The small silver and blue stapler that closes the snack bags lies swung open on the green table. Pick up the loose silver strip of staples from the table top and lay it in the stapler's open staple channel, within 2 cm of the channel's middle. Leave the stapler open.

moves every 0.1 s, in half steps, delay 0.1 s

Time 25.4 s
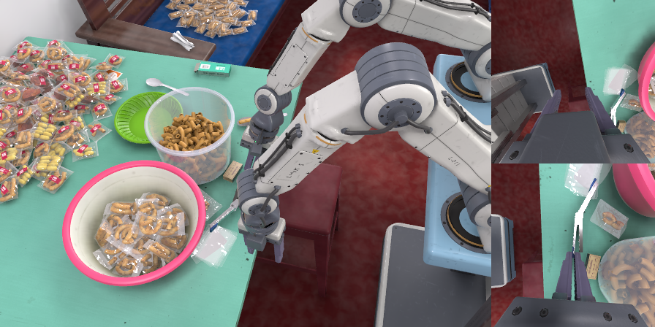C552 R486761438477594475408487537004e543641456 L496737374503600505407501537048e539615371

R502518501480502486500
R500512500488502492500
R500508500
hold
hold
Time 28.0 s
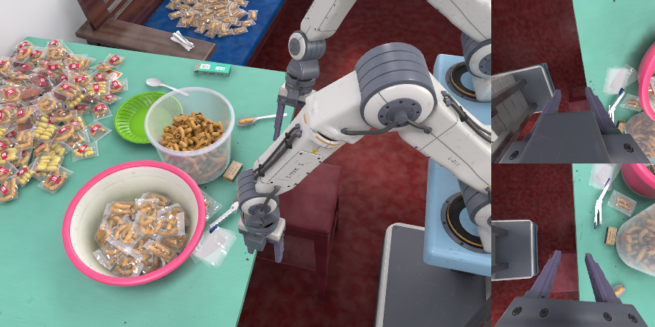C552 R512742452483593467408496538048e559619468 L496737374503600505407501537048e539615371

L496502500501502503500
L490506502502502505496
L478512505506504511500
L470518508509504515496
L459522512511506520500
L452526513512508526496
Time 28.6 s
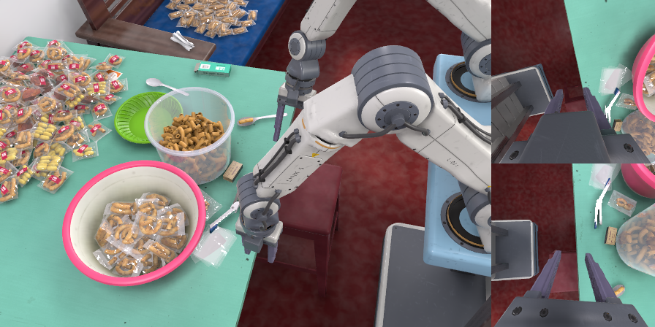C552 R512742452483593467408496538048e559619468 L492739375496600509408493539040e538617370

L447528515513508528500
L445528514513508530496
L445528514513508530500
L445528514511508529496
L446528513512508527500
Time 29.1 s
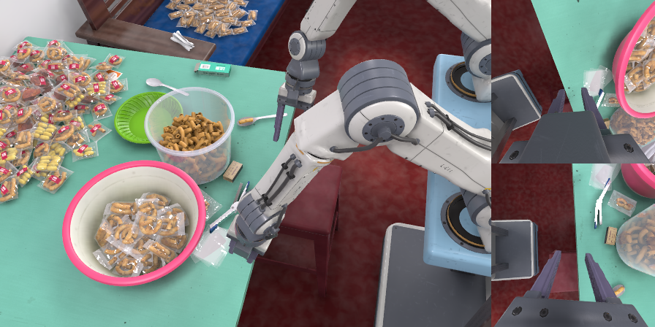C552 R512742452483593467408496538048e559619468 L481745378478596518414472543028e533621368

L446526513512508527496
L444524512513508528500
L445524514513510530496
L443526513513510530500
L443526513512510532496
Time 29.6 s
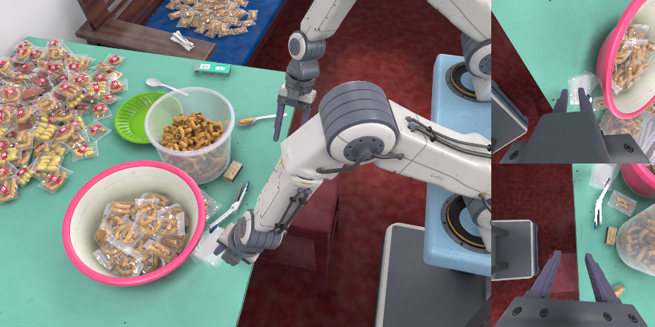C552 R512742452483593467408496538048e559619468 L470751381462588528424453544020e527629366

L443526513511508529500
L448526513510506527496
L453528516507504519500
L459530517505504513497
L469528514503502508500
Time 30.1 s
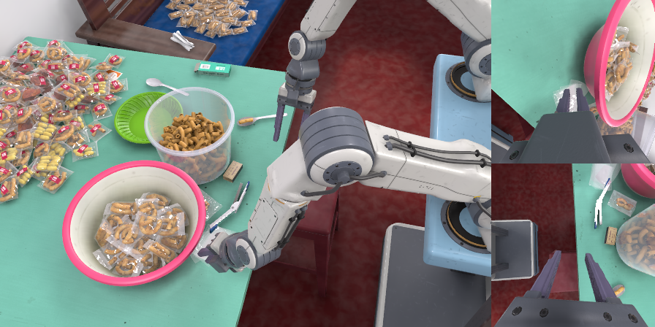C552 R512742452483593467408496538048e559619468 L460756384450579535435439544008e521639364

L479522512502502505497
L488514508501500503500
hold
hold
hold
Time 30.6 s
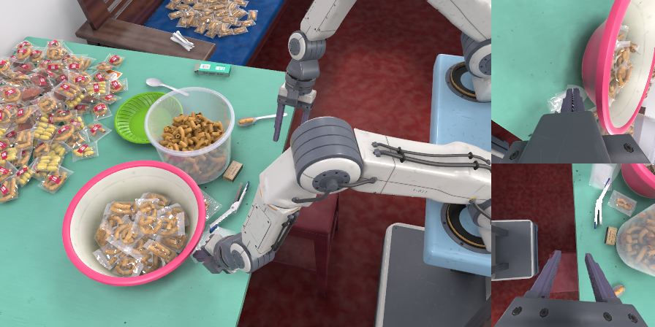C552 R512742452483593467408496538048e559619468 L457760386448578536436437544001e519643365

L496504500
L490508502
L485516504
L484520506
L485520504
L489518504
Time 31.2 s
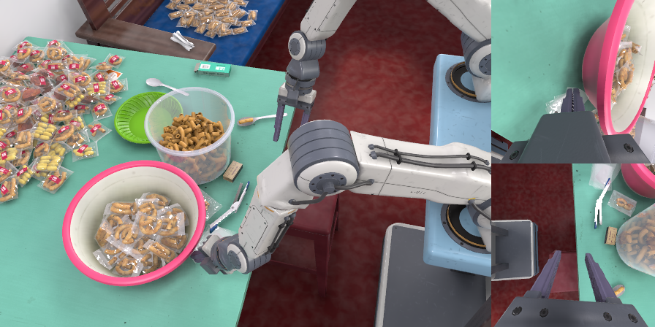C552 R512742452483593467408496538048e559619468 L455762386448578536436437544001e517646365

L493512501
hold
hold
L500502500
hold
hold
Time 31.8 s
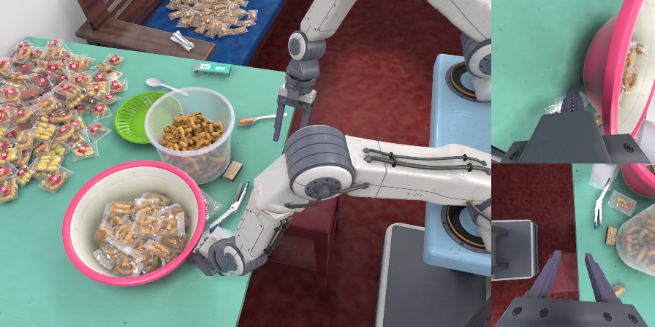C552 R512742452483593467408496538048e559619468 L454764386448578536436437544001e517648366

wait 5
L502502501
L504502500
L510502498
L515502496
L520502496
L524502496
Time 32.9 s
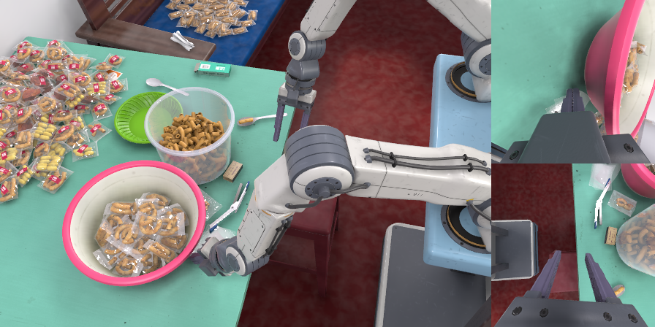C552 R512742452483593467408496538048e559619468 L455764386448577536436437544000e517647365

L525502494
L528502493
L528502493
L528502493
L525500494
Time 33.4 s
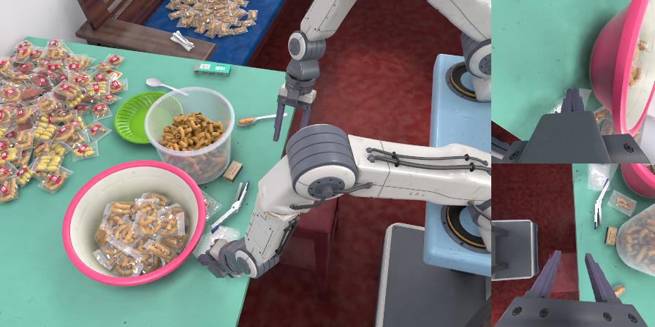C552 R512742452483593467408496538048e559619468 L460764385448577536436437544000e518645364

L522502495
L517502497
L514502498
hold
hold
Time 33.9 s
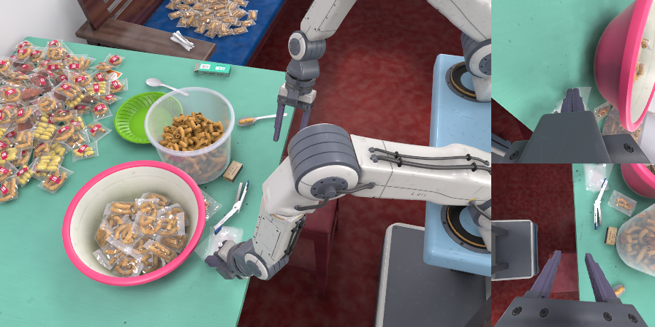C552 R512742452483593467408496538048e559619468 L464764384448577536436437544000e518645363

hold
hold
L501496498
L501492498
L504480495
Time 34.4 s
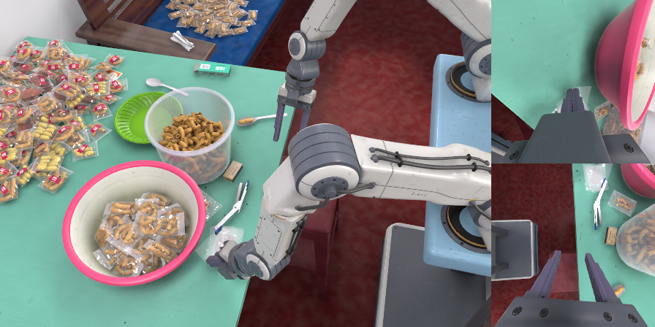C552 R512742452483593467408496538048e559619468 L464764384448578536436437544001e518644363

L509468491
L517452482
L528442473500500500512
L544434463
L558430456500500500523
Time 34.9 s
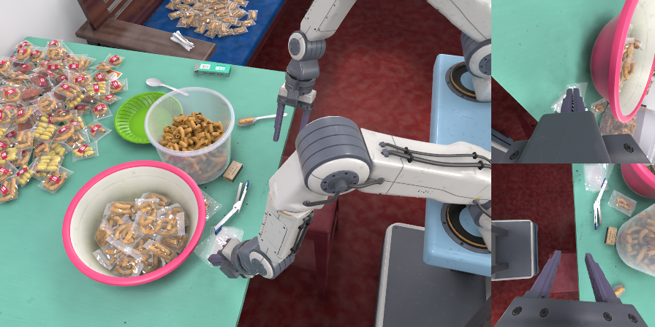C552 R512742452483593467408496538048e559619468 L467756381448578536436437544013e523635361

L570430448
L573432448500500500514
L568440452
L558452461
L541468473
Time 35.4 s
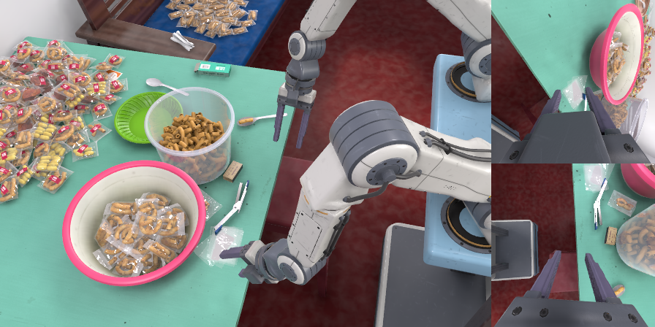C552 R512742452483593467408496538048e559619468 L481743371448577536436437544048e535622354

L525480483
hold
hold
hold
hold
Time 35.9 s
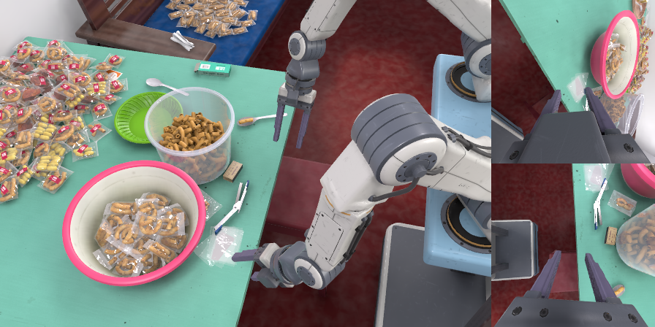C552 R512742452483593467408496538048e559619468 L485739369448578536436437544048e538619352

hold
hold
hold
hold
hold
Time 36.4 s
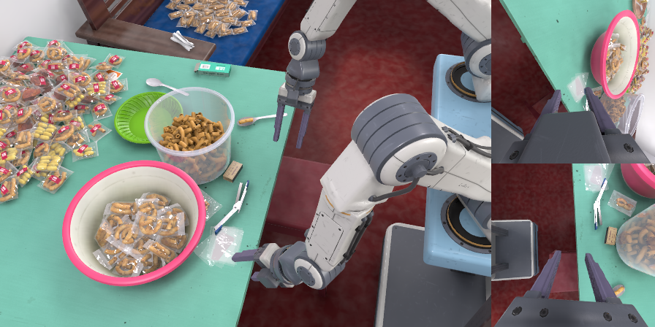C552 R512742452483593467408496538048e559619468 L485739368448578536436437544048e538619352

hold
hold
hold
hold
hold
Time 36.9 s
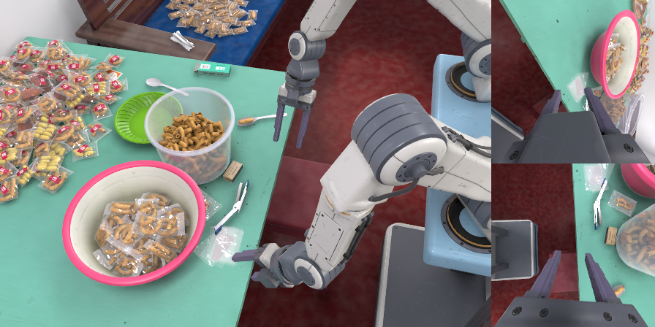C552 R512742452483593467408496538048e559619468 L485739368448578536436437544048e538619352

done
